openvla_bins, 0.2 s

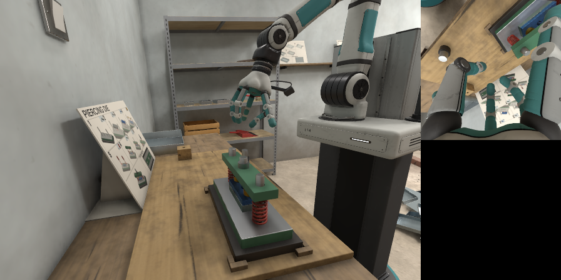R 106 -61 599, -31 94 12, -94 -28 -21, 38, tips 0 -27 147, 111 -36 131, 16 22 147, -16 22 147, -110 -36 132. Base. Camera 1112, -6 -96 -26

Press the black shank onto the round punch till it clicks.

136 132 172 141 134 104 61 128 128 128 128 128 128 128 128 128 128 128 128 127 128 127 128 128 128
